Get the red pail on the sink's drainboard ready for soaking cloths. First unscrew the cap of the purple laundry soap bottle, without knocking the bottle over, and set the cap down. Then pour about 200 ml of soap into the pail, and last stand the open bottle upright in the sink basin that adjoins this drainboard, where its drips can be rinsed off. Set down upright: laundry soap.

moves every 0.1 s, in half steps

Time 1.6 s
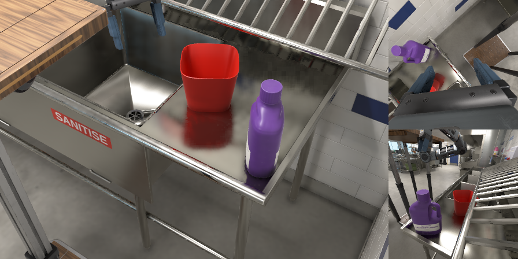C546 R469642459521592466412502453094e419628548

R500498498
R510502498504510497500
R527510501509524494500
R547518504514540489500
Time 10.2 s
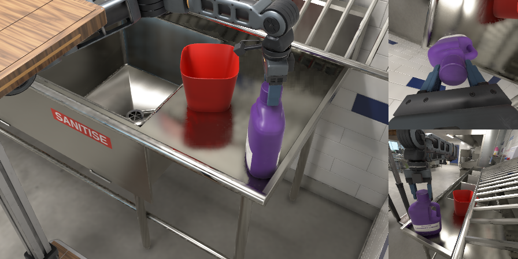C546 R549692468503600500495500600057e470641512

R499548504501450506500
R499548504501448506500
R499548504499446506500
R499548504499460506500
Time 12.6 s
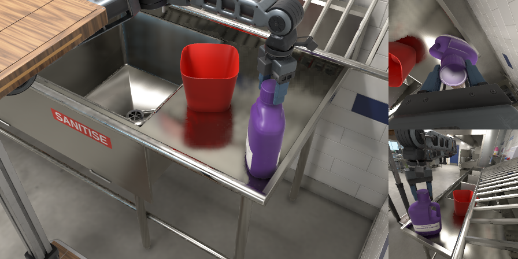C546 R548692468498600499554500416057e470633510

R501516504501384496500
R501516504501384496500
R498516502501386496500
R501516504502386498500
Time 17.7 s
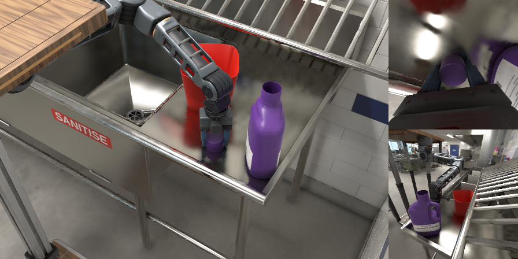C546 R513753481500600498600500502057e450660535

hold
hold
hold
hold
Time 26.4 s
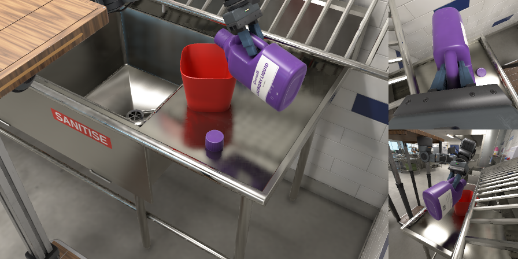C546 R542681503545576453428500431029e432660546

R491486508478500482500
hold
R496488501493500493500
R498486498495500495500
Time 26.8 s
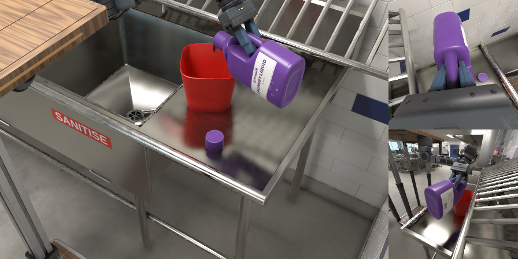C546 R542680504550569448428499431029e428665547

R498488498495500493500
hold
R496490499495500495500
R496488499
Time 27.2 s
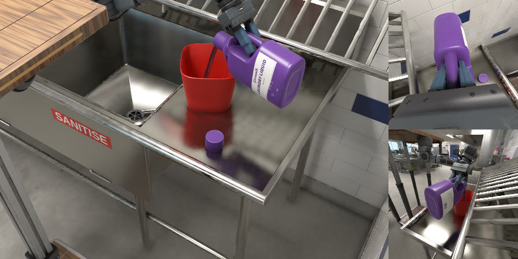C546 R542680504551568447428500431029e428667547

hold
hold
hold
hold
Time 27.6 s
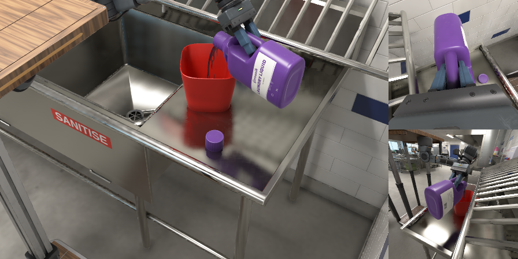C546 R542680504551567447428500430029e427667547

R498488498
hold
hold
hold
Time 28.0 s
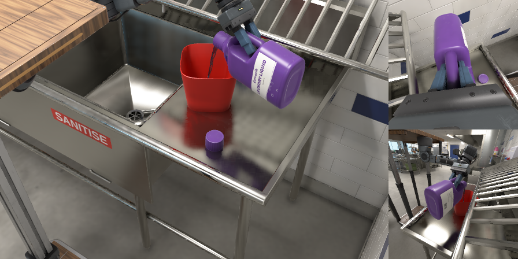C546 R542680504551567447428500430028e428667547

hold
hold
hold
hold
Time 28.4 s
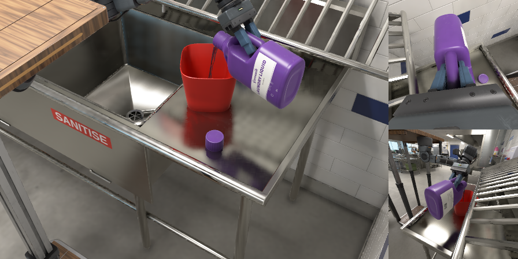C546 R542680504551567447428500430028e428667547

hold
hold
hold
hold
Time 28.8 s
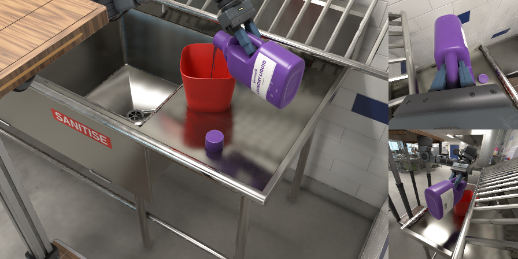C546 R542680504551567447428500430029e428667547

hold
hold
hold
hold
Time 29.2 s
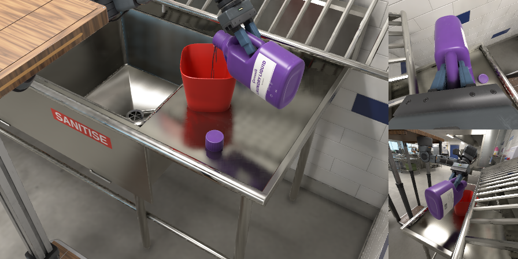C546 R542680504551567447428500430029e428667547

hold
hold
hold
hold
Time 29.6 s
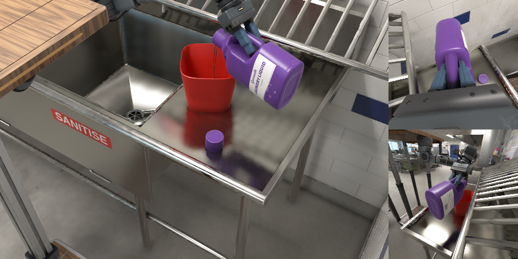C546 R542680504551567447428500430029e428667547

hold
hold
hold
R498500498503500504500
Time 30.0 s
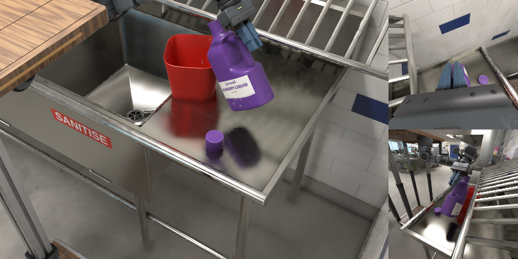C546 R542679504553566446428500430004e427667547

R500508498503500504500
hold
hold
hold
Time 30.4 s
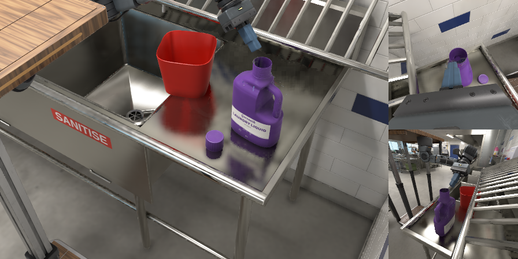C546 R542680504552567447428500430000e428667547

hold
hold
hold
hold
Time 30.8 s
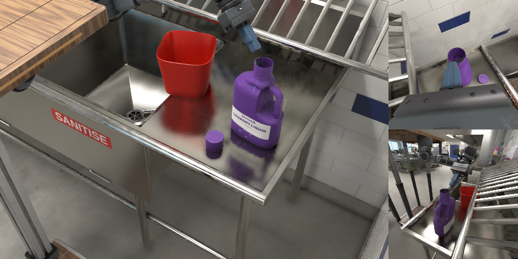C546 R542680504551567447428500430000e428667547

hold
hold
hold
hold
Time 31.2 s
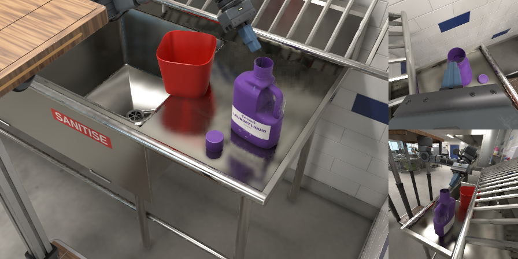C546 R542680504551567447428500430000e428667547

hold
hold
hold
hold
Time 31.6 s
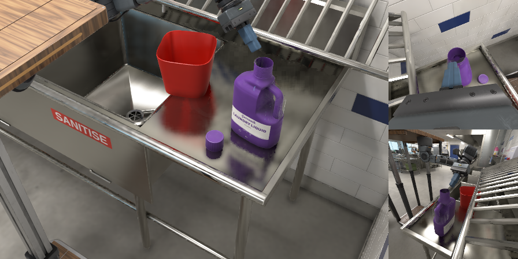C546 R542680504551567447428500430000e428667547

hold
hold
hold
hold
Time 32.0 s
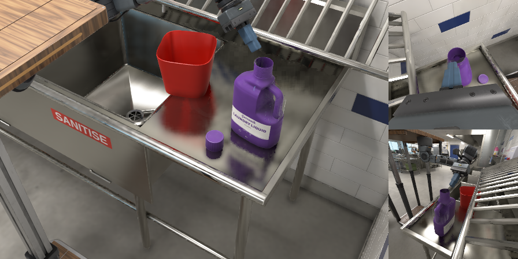C546 R542680504551567447428500430000e428667547

hold
hold
hold
hold
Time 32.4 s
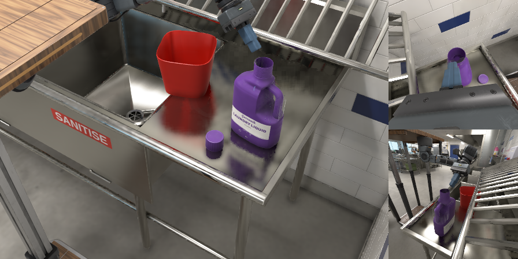C546 R542680504551567447428500430000e428667547

hold
hold
hold
hold
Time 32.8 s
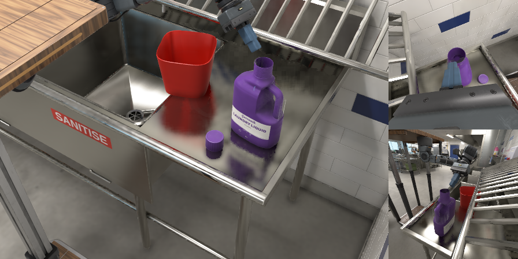C546 R542680504551567447428500430000e428667547

hold
hold
hold
hold
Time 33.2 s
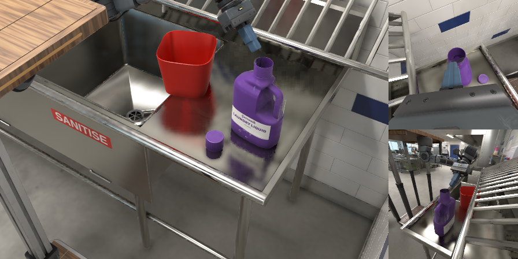C546 R542680504551567447428500430000e428667547

hold
hold
R473498509502492502519e474506511
R447500520504484501531
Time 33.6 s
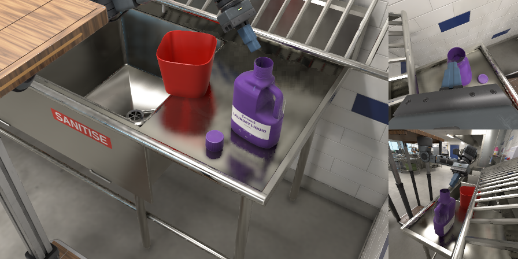C546 R540680504552568448430500429000e426667548

R420502531509476503500
R407504537509472503538
R402512544509470503500
R403520548509470504526
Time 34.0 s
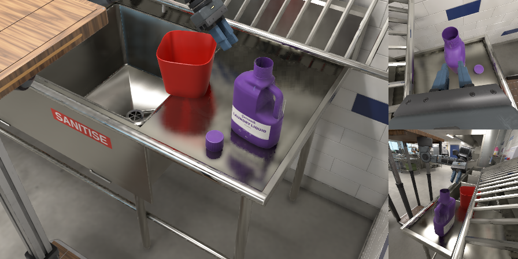C546 R522682512560571463445504417029e405667554

R408530551511472504500e400528508
R410538555511472504513e410560496
R417544558509472504500e420578486
R424542554509474504500e427572481
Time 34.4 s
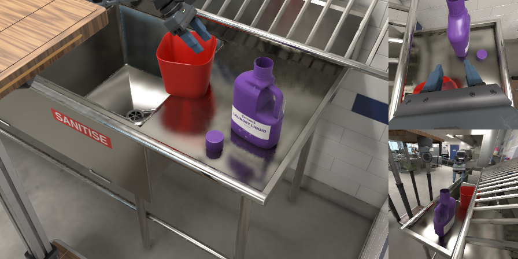C546 R503689523564574481463509407051e385677553

R453528533505484503500e462558482
R482508511502494502500e497548484
Re520544486
R494506501502498502503e512544486
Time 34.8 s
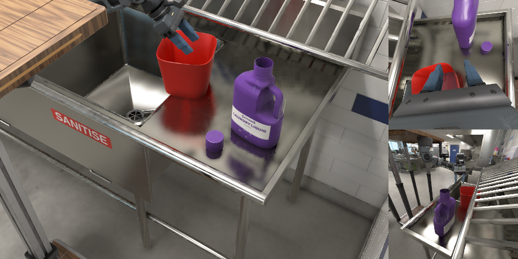C546 R497693528565575488470511405051e381688550

R475534517502492502500e484558477
R462556527504486501500e469580461
R471562518e474578458
R491550504502496502500
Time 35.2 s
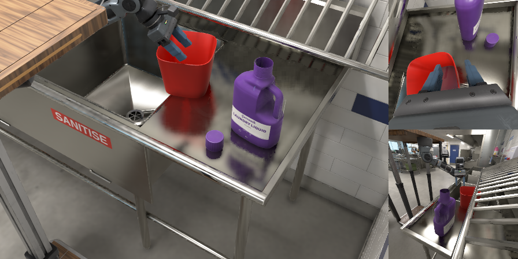C546 R491703532565576494477512403054e377702543

R500526498
R500506498
hold
hold
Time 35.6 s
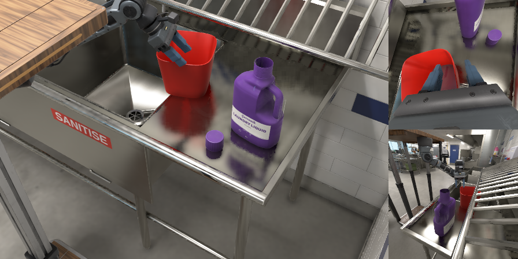C546 R491707532565576495477513403054e376705541

hold
hold
hold
R502496498
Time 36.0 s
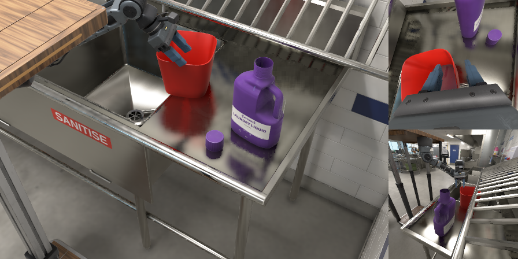C546 R491707532564576495477513403054e376705541

hold
hold
hold
R500518500500500500492
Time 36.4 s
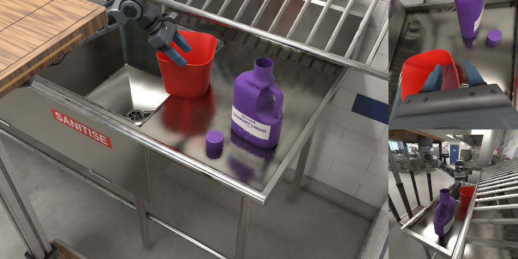C546 R492707532564576495477512403054e376705542

R500540502500500500484
R499552504
R499550504500500500480
R499540504
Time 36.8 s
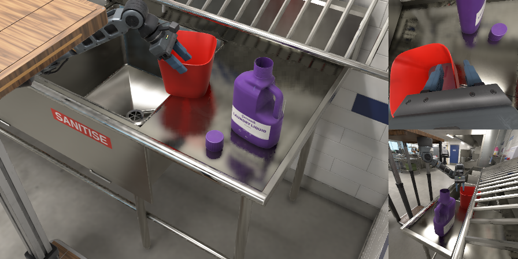C546 R492715533564576494477512403049e374711537

R500530502
R500516500
hold
hold
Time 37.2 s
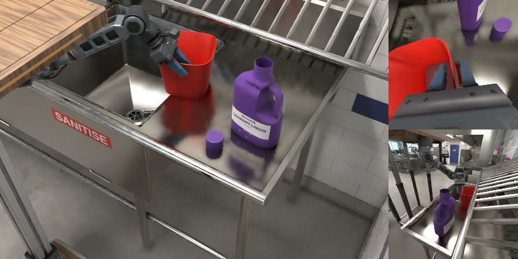C546 R492721534565576494477512403034e373713535

R500496498500500500466
hold
hold
hold
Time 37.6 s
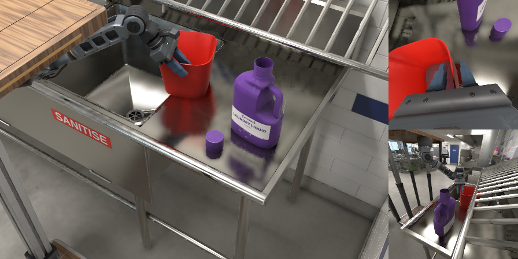C546 R492721534565576494477512403034e373713536

hold
hold
hold
hold
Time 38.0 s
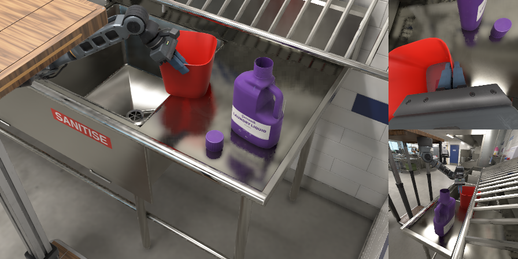C546 R492721534565576494477512403007e373713536

hold
hold
hold
hold
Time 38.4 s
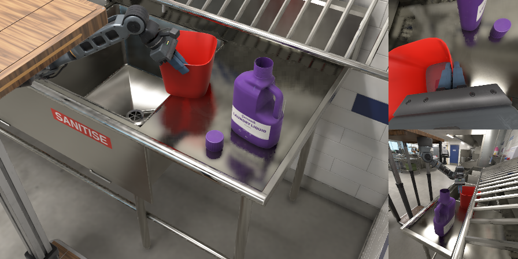C546 R492721534564576494477512403007e373713536

R512488490502498500500
R525480479502496500500
R535482469504494499500
R537488467504490497500
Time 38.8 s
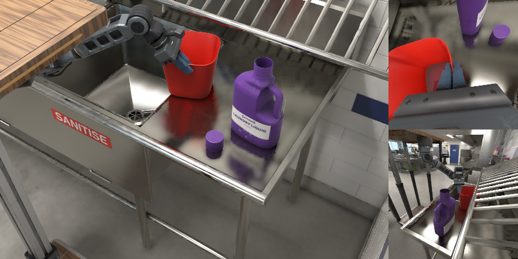C546 R496719530564577496480512403007e378712537

R538492465504490497500
R540494464502490500500
R540494464504490499500
R540496464504490497500
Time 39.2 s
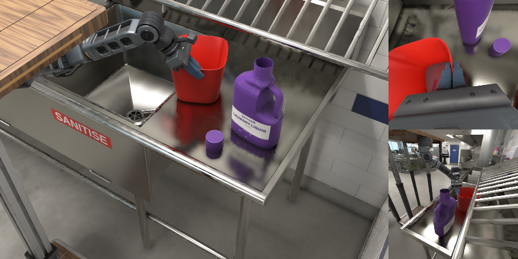C546 R505719524564576501488512401007e388712538

R536498465504492497500
R535502467502492500500
R524506475
R515508483
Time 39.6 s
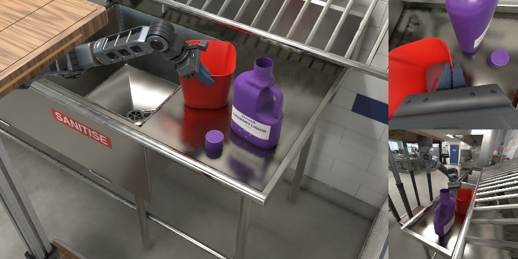C546 R512720517565576505493512401007e397713537

R507504493
hold
hold
hold
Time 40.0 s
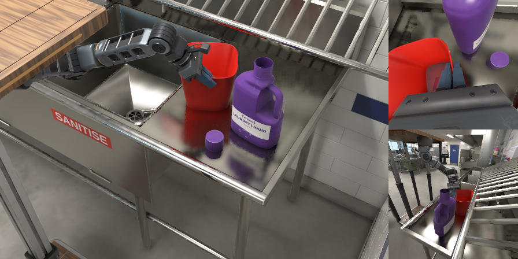C546 R513721517565576505493512401007e397713536

hold
R500498498500500500533
hold
hold
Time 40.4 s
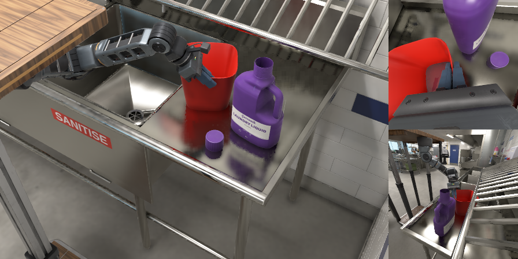C546 R513721517565576504493512401007e397713536

hold
hold
hold
hold
